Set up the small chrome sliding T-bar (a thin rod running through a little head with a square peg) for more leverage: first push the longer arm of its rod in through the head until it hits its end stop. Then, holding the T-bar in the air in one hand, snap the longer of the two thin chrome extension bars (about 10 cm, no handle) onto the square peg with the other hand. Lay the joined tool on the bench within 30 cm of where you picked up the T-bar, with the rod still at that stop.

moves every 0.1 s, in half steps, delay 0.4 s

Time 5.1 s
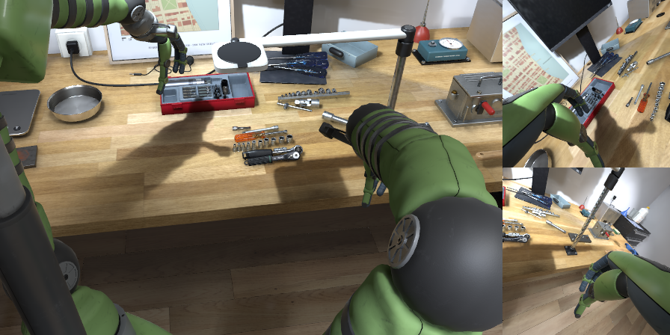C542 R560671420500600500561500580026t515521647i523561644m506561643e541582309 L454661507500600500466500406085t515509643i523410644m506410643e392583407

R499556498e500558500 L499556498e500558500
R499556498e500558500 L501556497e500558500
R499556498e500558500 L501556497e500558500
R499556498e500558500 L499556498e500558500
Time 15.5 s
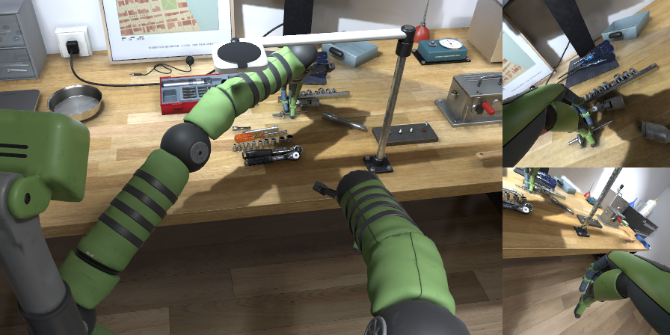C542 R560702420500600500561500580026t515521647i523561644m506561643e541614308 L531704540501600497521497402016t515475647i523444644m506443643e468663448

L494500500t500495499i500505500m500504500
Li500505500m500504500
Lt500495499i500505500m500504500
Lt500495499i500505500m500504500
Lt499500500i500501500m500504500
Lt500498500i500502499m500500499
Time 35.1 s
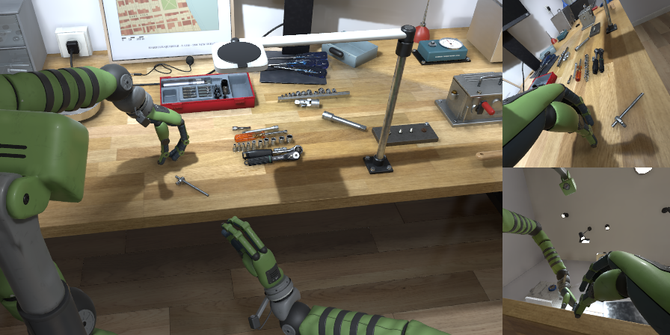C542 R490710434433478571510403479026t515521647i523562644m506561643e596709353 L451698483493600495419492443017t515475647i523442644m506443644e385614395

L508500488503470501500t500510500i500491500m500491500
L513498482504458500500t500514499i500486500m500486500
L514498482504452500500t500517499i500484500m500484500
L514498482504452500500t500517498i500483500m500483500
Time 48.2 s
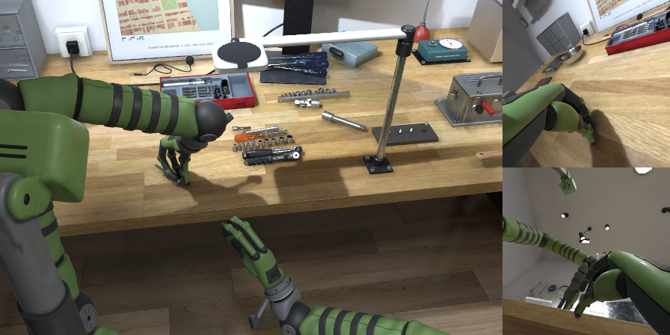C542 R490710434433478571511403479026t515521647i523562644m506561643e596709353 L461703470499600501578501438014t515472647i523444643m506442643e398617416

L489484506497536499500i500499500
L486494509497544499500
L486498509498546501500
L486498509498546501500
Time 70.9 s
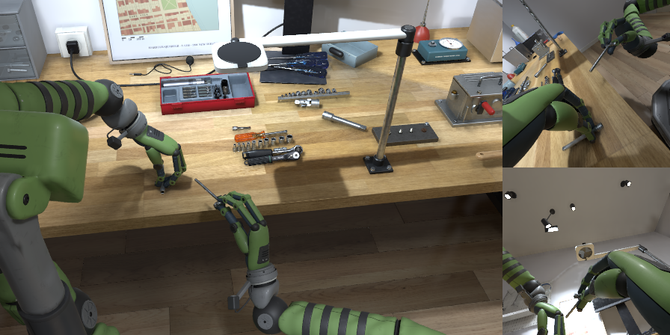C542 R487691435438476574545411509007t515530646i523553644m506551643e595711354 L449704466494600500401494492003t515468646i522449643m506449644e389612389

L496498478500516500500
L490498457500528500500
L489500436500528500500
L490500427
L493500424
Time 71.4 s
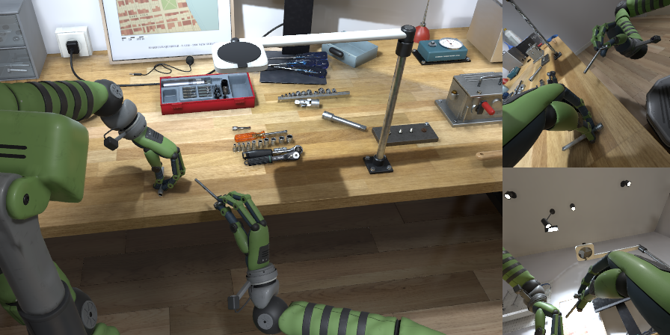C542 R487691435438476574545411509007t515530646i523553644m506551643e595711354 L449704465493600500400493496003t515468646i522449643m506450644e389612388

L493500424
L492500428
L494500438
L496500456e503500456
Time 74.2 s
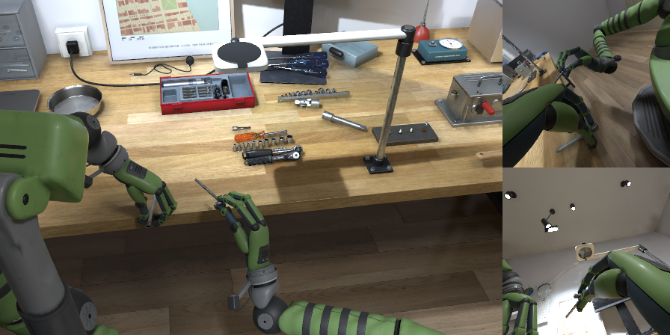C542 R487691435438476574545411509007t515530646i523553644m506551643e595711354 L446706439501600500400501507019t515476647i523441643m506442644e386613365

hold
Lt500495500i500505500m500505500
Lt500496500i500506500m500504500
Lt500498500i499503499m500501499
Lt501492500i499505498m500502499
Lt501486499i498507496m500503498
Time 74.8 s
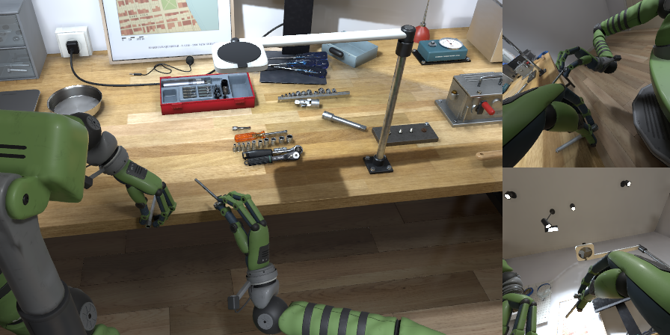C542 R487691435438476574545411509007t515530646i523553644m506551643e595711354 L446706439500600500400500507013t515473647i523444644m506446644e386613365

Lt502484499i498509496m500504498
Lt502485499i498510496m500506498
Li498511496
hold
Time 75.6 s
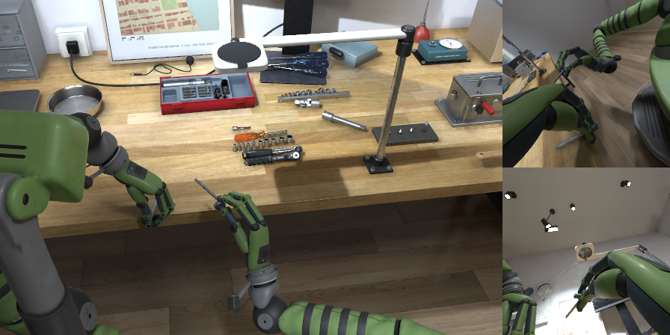C542 R487691435438476574545411509007t515530646i523553644m506551643e595711354 L446706439500600500400500507005t514468647i523447644m506449644e386613365

L495434532
L495442532
hold
L498484507
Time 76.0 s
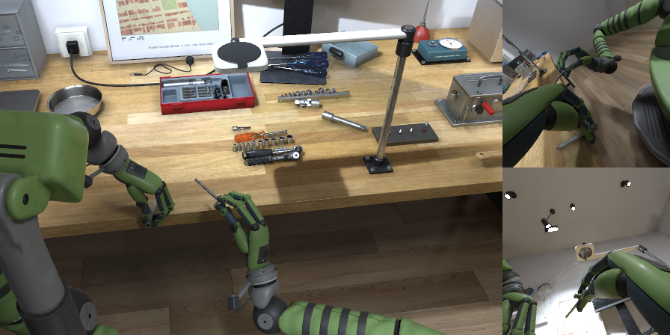C542 R487691435438476574545411509007t515530646i523553644m506551643e595711354 L446705439500600500400500507005t514468647i523448644m506449644e386613364

hold
hold
hold
Rt503512500m500499500 Lt502483498i498512494m499507496
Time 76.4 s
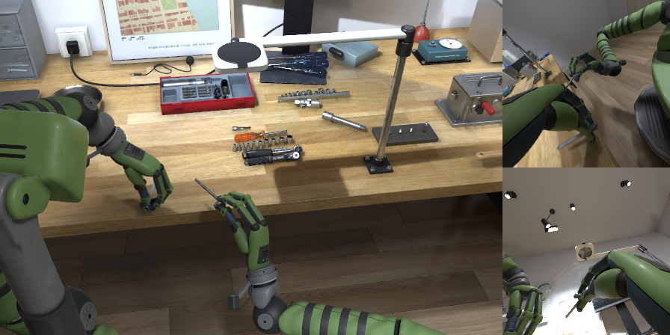C542 R487691435438476574545411509007t515530646i523553644m506551643e595711354 L445697443500600500400500507005t514468647i523448644m506449644e386613365

Rt503513500i498488495 Lt502481498i498513494
Ri498488494 Le479506508
Lt502482498e468508512
Lt503483499i498512495e459512516
Lt503484498i498511495e461512515
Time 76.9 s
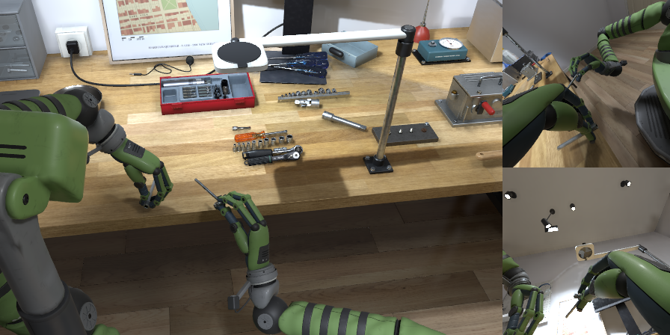C542 R487691435438476574545411509006t515531647i523554644m506551644e595711354 L445696444500600500400500507005t514468646i523448644m506449644e386613366

Lt503485499e461514517
Lt502486499m500507497e463514516
Lt502486499i497510496m500506497e463514516
Lt502487499e463514516
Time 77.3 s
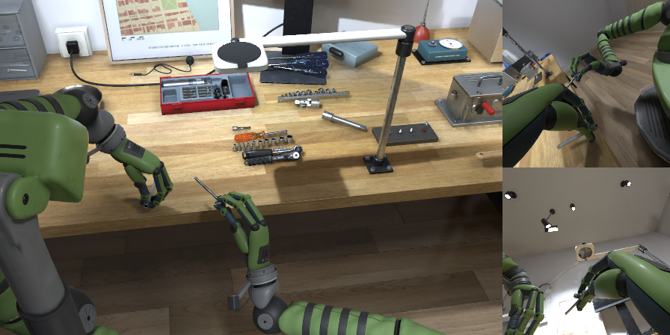C542 R487691435438476574545411509006t515531647i523554644m506551644e595711354 L445696444500600500400500507004t514467646i524448644m505448644e380614367

Le464514518
Le466514517
R496496501500504500500 L497496499500494500500e468516512
R489494506502508499500 L498492501499480503500e475514497
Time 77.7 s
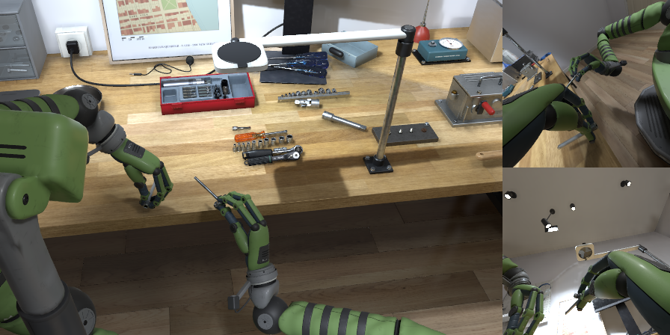C542 R487691435438476574545411509006t515531647i523554644m506551644e595711354 L445696444500600500400500507005t514468646i523448644m506448644e374616370

R483490511504514499500 L499488503497466503500
R478490515504518499500 L500484504497456503500
R476488516504520499500 L500482504497452503500
R476488516502520499500 L498482505497452503500
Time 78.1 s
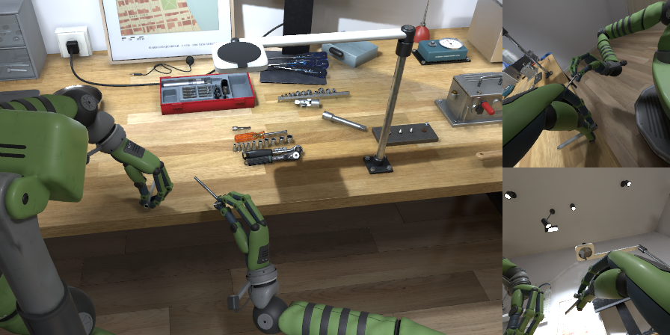C542 R487691435438476575545411508006t515531647i523554644m506551644e595711354 L445696444500600500400500507005t514468646i523447644m506448644e370618372

R474488516502520499500 L498482505497452503500
R474488516502518499500 L498482505497452503500
R477488517504518499500 L497482503497450503500
R476488516504518499500 L499482503497452503500
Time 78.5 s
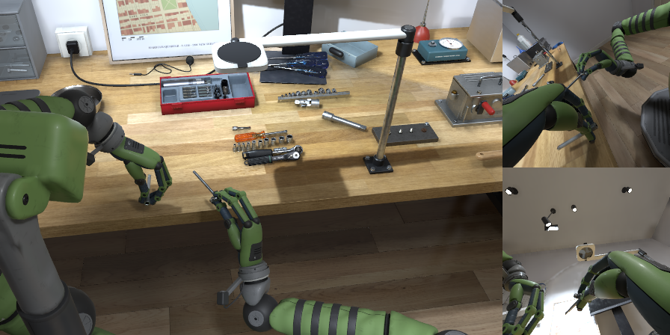C542 R484690438444475579545411503006t515531647i523554644m506551644e592713360 L445694444499600498401498486005t514468646i523447644m506448644e369619368

R476490516504520499500e464520541 L499482503497452503500
R476488516504520499500e462514542 L498482505497452503500
R474488516504520499500e461514543 L498482505497452503500
R475488518504520499500 L498482505497450503500
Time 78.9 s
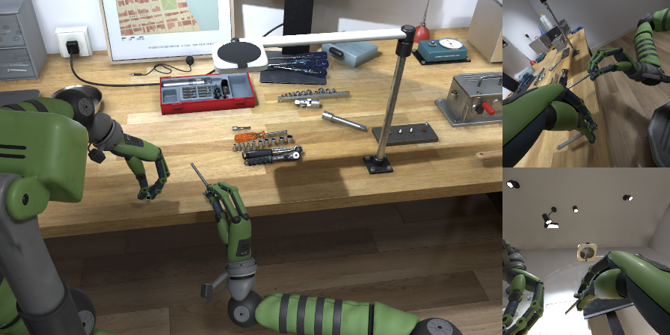C542 R481688441453474584544410497006t515531647i523554644m506551644e586715367 L444692445498600495408496460005t514468646i523447644m506448644e372619361

R475488518502520499500 L498482505497450503500
R475488518502520499500 L498482505497450503500
R476488516502520499500 L498482505498452505500
R474490516503518497500 L497482503496452506500
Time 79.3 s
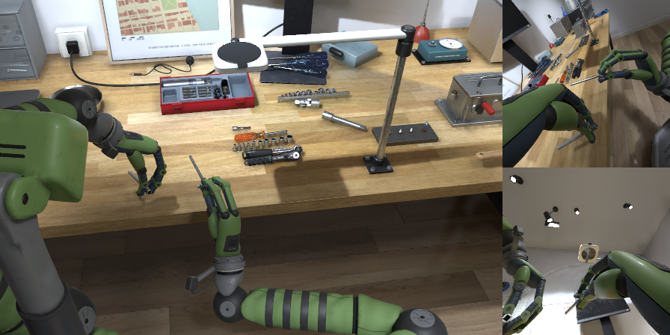C542 R478686444462473588543410491006t515531647i523554644m506551644e580717374 L444689446497600492422493437005t514468646i523447644m506448644e378617355

R476490516503518497500 L497482503495452504500
R477488517504518499500 L497482503497452503500
R476488516502518499500 L498484505497452503500
R478490510502514499500 L498482505497452503500
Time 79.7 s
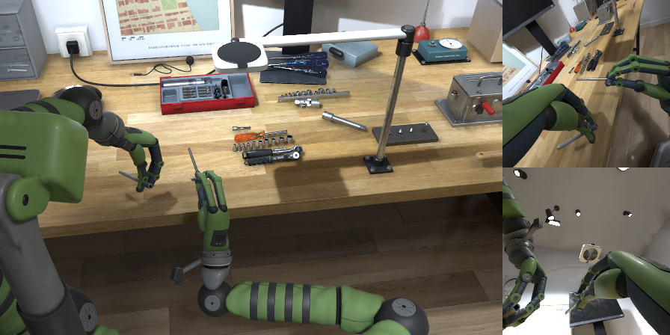C542 R474684448473472592541410485006t515531647i523554644m506551644e572718382 L444686447498599489445490417005t514468646i523447644m506448644e389616348

R481494507502512499500 L498482505497452503500
R481494507502510499500 L497482503495452504500e584496483
R483494506502508499500 L497482503496452506500e585498487
R482494503502506499500 L497482503496450506500e586500489
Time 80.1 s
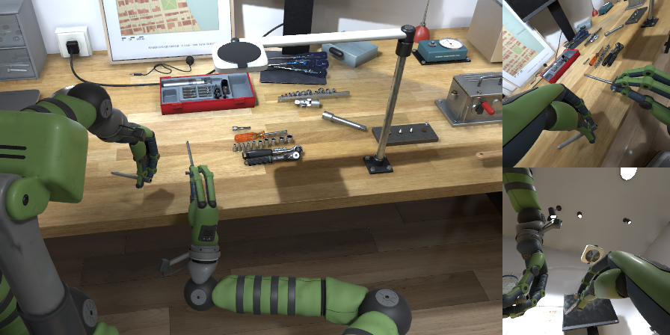C542 R471683450480471594539410480006t515531647i523554644m506551644e566718386 L443684448499599487466487407005t514468646i523447644m506448644e397615345

R485496501 L506486504497456503500e576502497
R487496499 L524488506499470503500
R486498497 L541494508
R488498496 L554496507500494500500
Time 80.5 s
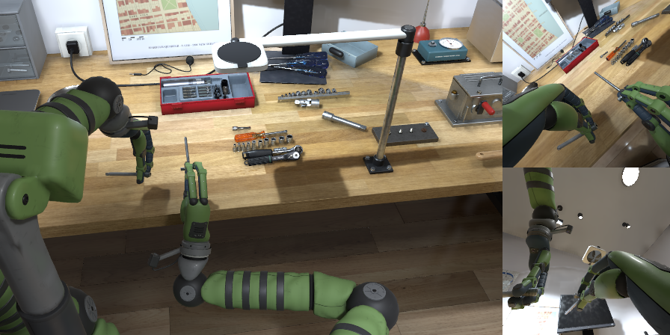C542 R468682452486470594537410477006t515531647i523554644m506551644e561718390 L443681449501599484492484402005t514468646i523447644m506448644e409615342

R490498495 L552498506
L536498504
L519498499
hold
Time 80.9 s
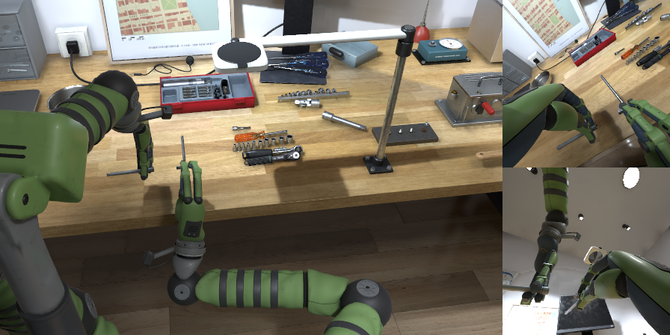C542 R466682452488469594536410476006t515531647i523554644m506551644e558718392 L447680450502599483512483402005t514468646i523447644m506448644e421614343

hold
hold
hold
hold
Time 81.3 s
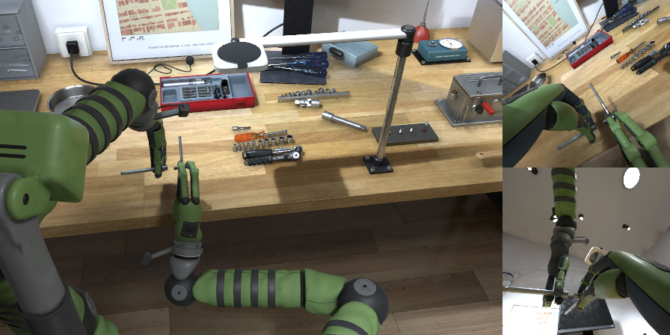C542 R465682452488469594536410476006t515531647i523554644m506551644e558718392 L452680451502599483513483402005t514468646i523447644m506448644e422614345

Le482496509
Le467492515
L499498498500498500500e458490518
L503500497503492501500e479496506
L506500493508484503500
L509500490513478506500
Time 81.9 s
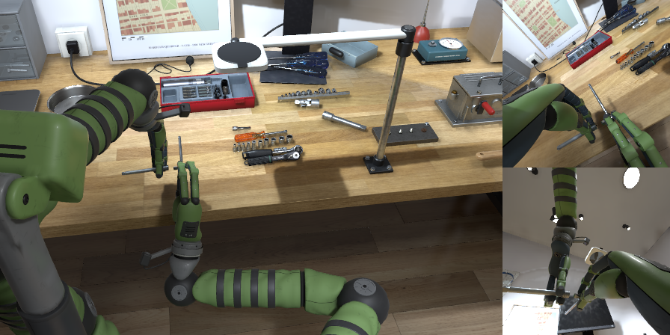C542 R465682452488469594536410476006t515531647i523554644m506551644e558718392 L453680451502599483512483402005t514468646i523447644m506448644e422614345

R499498498 L510500488515476507500
L510500488515474507500
L510502488513474506500e549520465
L512502491510480505500e527512481
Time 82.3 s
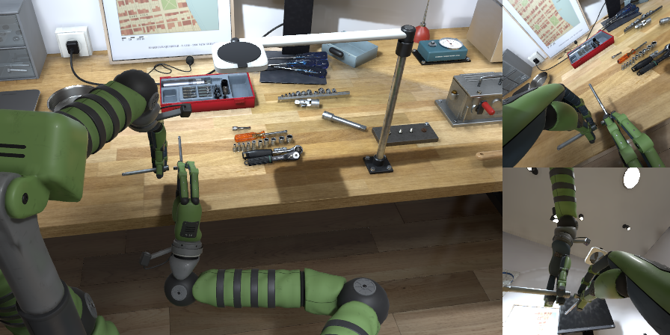C542 R465682452487470594536410476006t515531647i523554644m506551644e558718392 L453680451502599484516484403005t514468646i523447644m506448644e418613346

L511500496e506502498
L508498499e496496506
L505496502
L501496504
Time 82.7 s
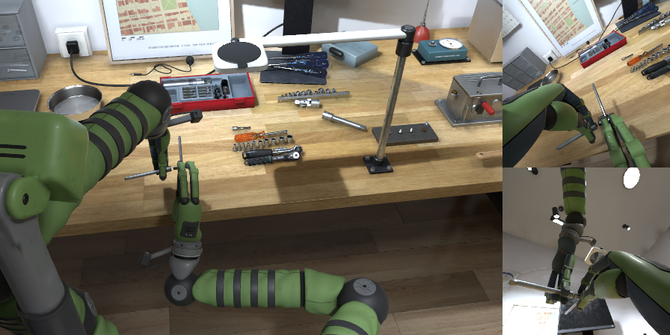C542 R465682452488469594536410476006t515531647i523554644m506551644e558718392 L455680449500600493531493405005t514468646i523447644m506448644e428617338

L500496504
Rt503515499i498487495 L498496505495502498500
Rt503517498i497486494m500498499 L498496507488504496500
Rt503512499i498488495m500499500 L497498508479508495500
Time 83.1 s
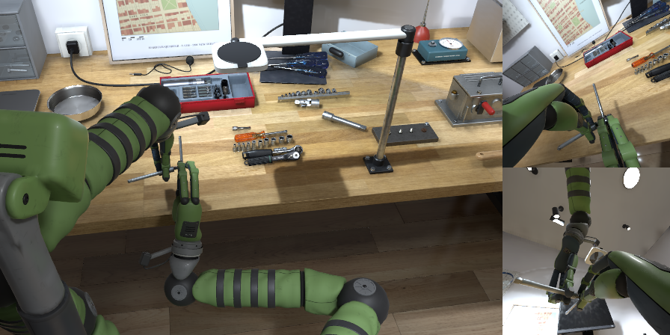C542 R465682452488469594536410476006t515531647i523554644m506551644e558718392 L456680450499600495535495406005t514468646i523448644m506448644e427616339

L497498508477512496500
L498498505489512500500t504487499m500507496
L500496500507510506500
L502496495523508510500
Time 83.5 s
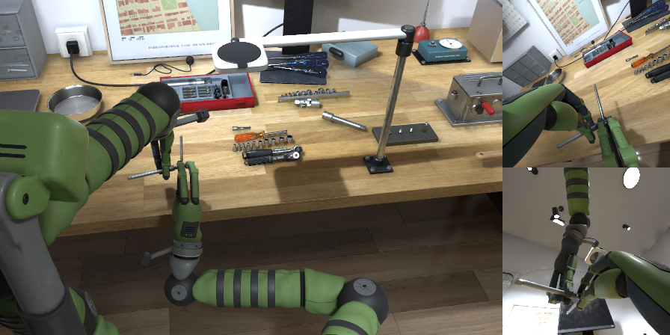C542 R465682452488470594536410476005t515532647i524554644m506550644e558718392 L456680451501600491533492406005t514468646i523448644m506448644e425614343

L503496492530508512500t503485499
L503496492532508511500
L503496492530508510500e514528441
L502498495515510507500
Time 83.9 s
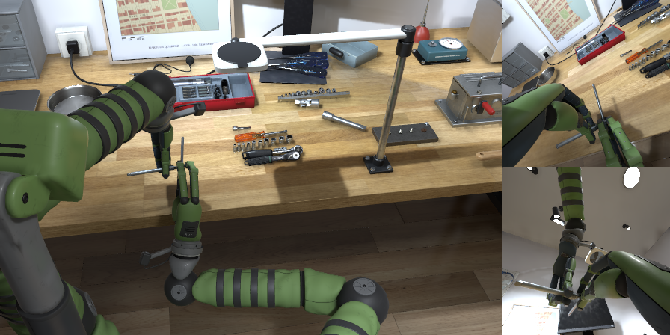C542 R465682452488470594536410476005t515532647i525554644m506550644e558718392 L456680451499599487528487405005t515469646i523448644m506449644e423614345

Rt504513499i496487494 L502498499495514504500
Rt504515499i496486494m500499499 L501498504484514502500
Rt505518499i496484493m500498499 L503498503479514501500
Rt504515499i497485494m500499499 Lt503487499m500506497
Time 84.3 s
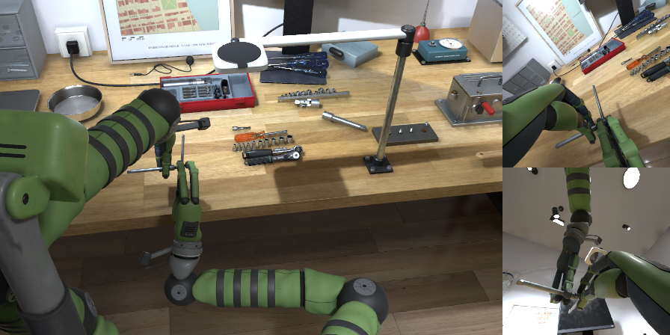C542 R465682452488469594536410476005t515532647i525554644m506550644e558718392 L456680451493600503523505403005t515468646i523448644m506449644e425618336

Rt504511499i497487494 L503500497
L502500495i499509496
Rm500501500 Lt502488500
Rm500501501 Lm499505497
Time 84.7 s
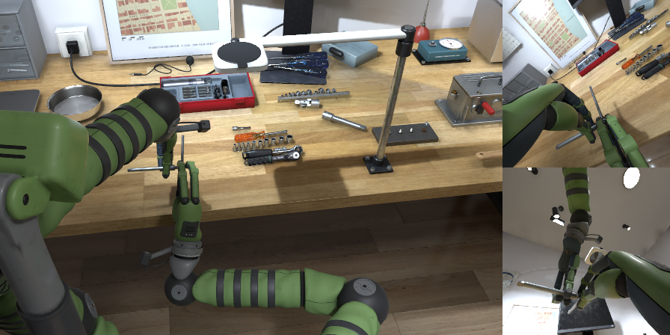C542 R465682452488470594536410476004t515533647i524554644m506550644e558718392 L456680451492600498517499401005t515468646i523448644m506449644e421615341

Lt501490499i498508496
Lt502487499i498510496m500506497
Lt502481498i497513494m500507496
Lt502482498i497512494
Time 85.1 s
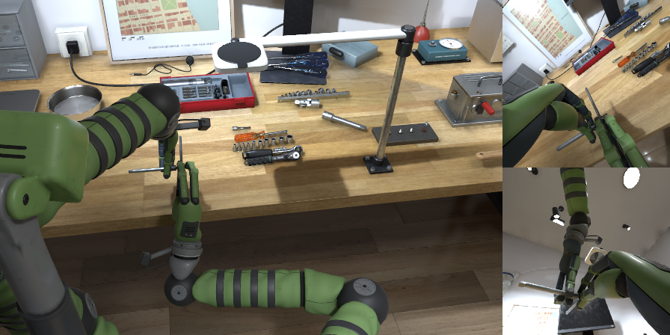C542 R465682452487469594536410476005t515532647i524554644m506550643e558718392 L457680451491599495515496401005t515468646i524448644m506449644e420614343

L502498499t502484499i497512495
L504498499502500499500t502486499
Lt502487499i498511495m500507497
L506498498t502486499
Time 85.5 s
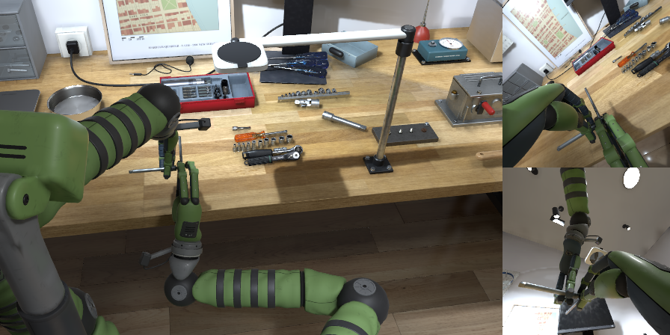C542 R465682452487469594536410476006t515531647i524554644m506551644e558718392 L457680451491599495515496401004t515467646i523448644m506449644e420614343

L506498498
Rt503513499m500499499 L508498499m499507496
Rt504516499i497486494m500498499
Rt504518499i497484493
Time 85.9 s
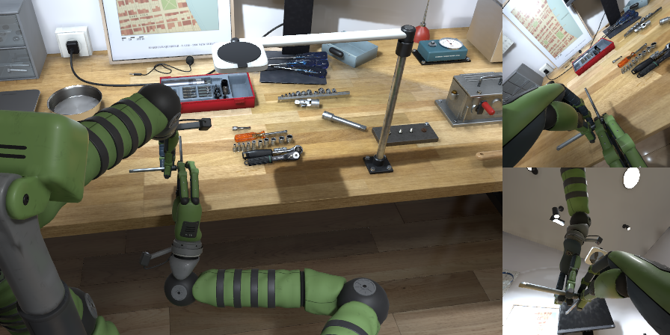C542 R465682452488469594536410476006t515532647i523554644m506551644e558718392 L457680451492600496515497401004t514467646i523447644m506448644e420615343

Rt505519499m500497499
Rt505518498 Lt504484499i498512495
hold
Lt504483498
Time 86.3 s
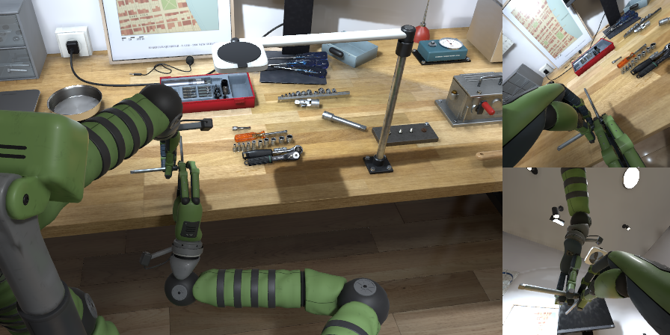C542 R465682452488469594536410476005t515532646i523554644m506551644e558718392 L458680451491600496515497401004t514467646i523448644m506448644e421614343

Li498513494m500508496
L501498497t504485499i498512495
L499498498t503487499i498510495m500506496
L497498499t501495500i499504499m500503499
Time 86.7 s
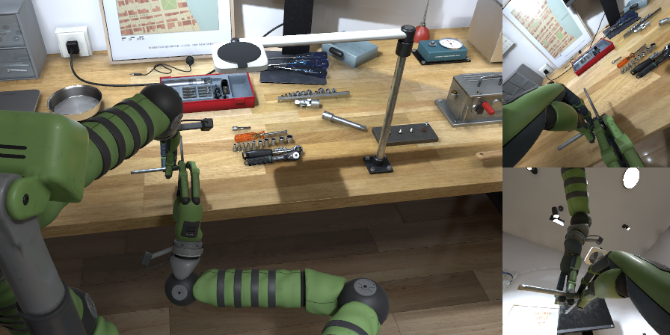C542 R466682452488469594536410476004t515533647i524554644m506550644e558718392 L458680451491600496515497401004t514467647i523448644m506448644e421614343

Lt500501500i499500500m499500500
L499498498t500501500i500499500m500499500
Lt500501500i500498499m500498499
Rt505516499m500499500 Lt501501500i500498499m500498499
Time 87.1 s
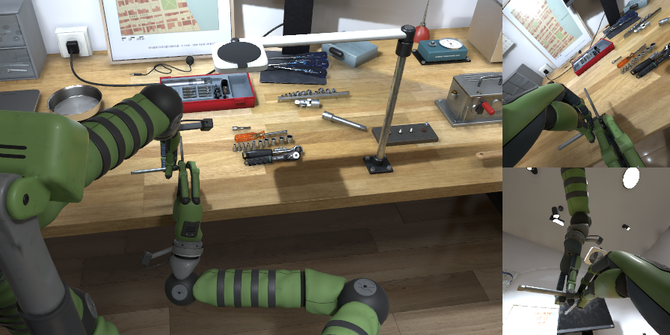C542 R465682452488469594536410476004t515533646i524554644m506550644e558718392 L458680451492600496515497401004t514467646i524448644m506448644e421614343

Rt504511499i497486494m500501500 Lt501504501i500496500m500496500
Lt502505500m500497500
Lt502505500i500498500
Ri496487494 Lt501502500i500500499
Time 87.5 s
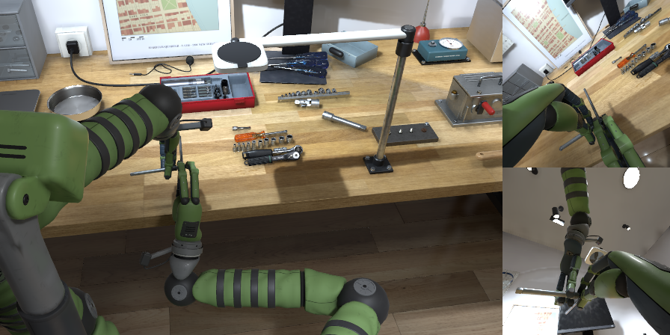C542 R465682452488469594536410476004t515533646i524554644m506549644e558718392 L458680451492600496515497401009t513470646i523446644m506446644e420614343

Li500502500m500501500
L497488497t500496500i499503499m500502499
L492476497t500500499i500501500m500501500e487498501
L492474497e475496507
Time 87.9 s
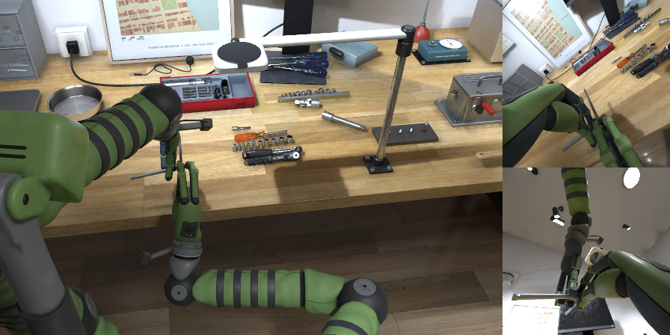C542 R465682452487469594536410476005t515532646i525554644m506550644e558718392 L458680451492600496515497401018t515475647i523442644m506443644e420614343

L495480498t500501500e463492516
Le458490524
L495492498t500495500i500504500m500505500e457492523
L483488496t500495500i500505500e463496510
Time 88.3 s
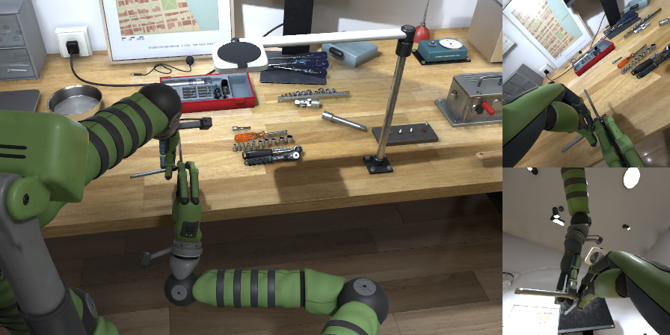C542 R465682452487469594536410476005t515532646i523554644m506550644e558718392 L457678451492600496515497401015t515474646i523444644m506444644e419614343

L467486493i500505500m500506500
L449490489t500496500i500505500m500506500
L433498487t500496499i500505500m500506500
L423502484i500505500m500505499
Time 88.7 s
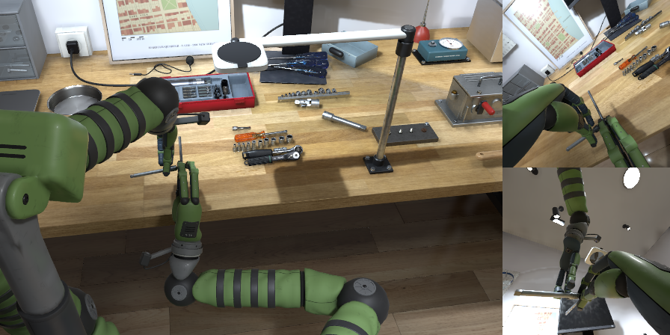C542 R465682452487469594536410476005t515532646i523554644m506550644e558718392 L456676451492600496515497401011t515472647i523446644m506446644e412613346

L421504483t500497499i500504500
L421504483t500499500i499501500
L426508485t500494500i499504498m500502499
L436514488t500496500i499503499
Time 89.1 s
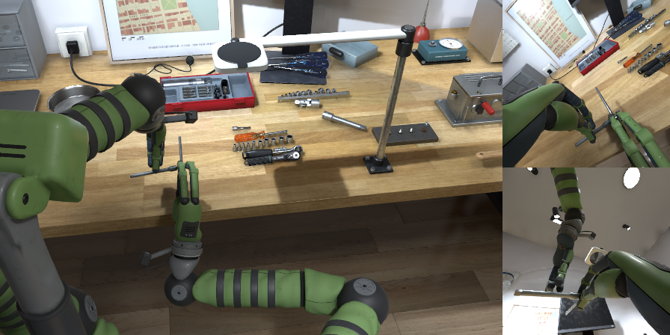C542 R465682452487469594536410476005t515532646i523554644m506550644e558718392 L450675450492600496515497401000t515467646i524451644m506453644e409614344

L451522489501500502500
L469528490e484508487
L485528493e483504496
L492520497
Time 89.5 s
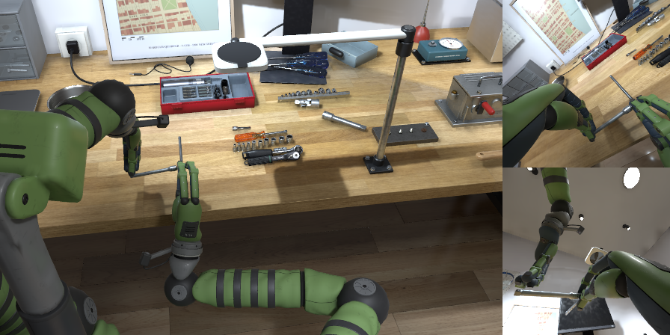C542 R465682452487469594536410476005t515532646i523554644m506550644e558718392 L436676447492600496515497401000t515465646i523454644m506455643e403617336

hold
L499502498
hold
hold
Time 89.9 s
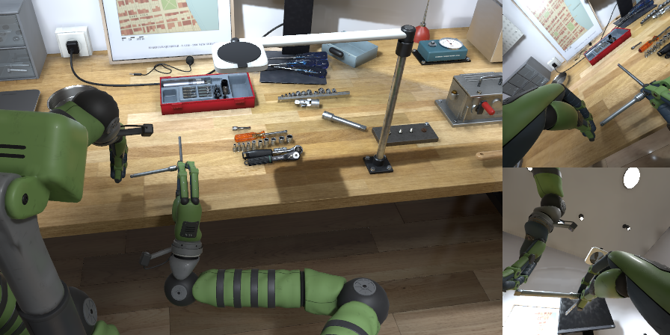C542 R465682452487470594536410476005t515532646i523554644m506550644e558718392 L431681446491600496515497401000t515465646i523454644m506455643e400618335

L507500497
L512500498
L516500496
L515498499
L513498499
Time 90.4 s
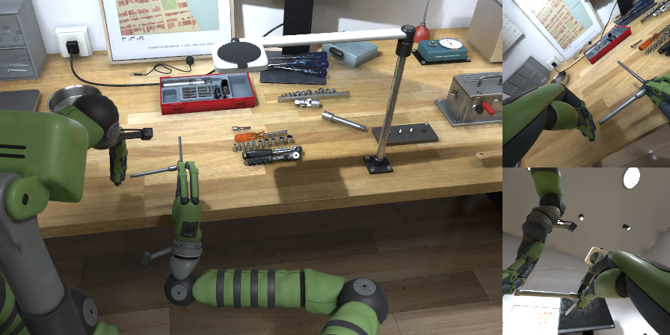C542 R465682452487470594536410476005t515532646i523554644m506550644e558718392 L431681446491600496515497401000t515465646i523454644m506455643e400618335

L513498499
L513498499
L513496499
Rt505514500i497485494m500499500 L515496501
